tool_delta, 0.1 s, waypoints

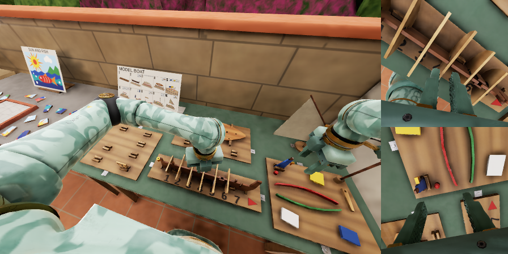R 397 400 206, 0 100 0, -28 0 -96, 55. L 44 455 207, 2 100 0, 99 -2 11, 16. Base. Head 17 47. Camera 569, 0 73 68, 100 0 0

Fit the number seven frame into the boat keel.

R500501499500500501500 L538434500501501473500 B500500501
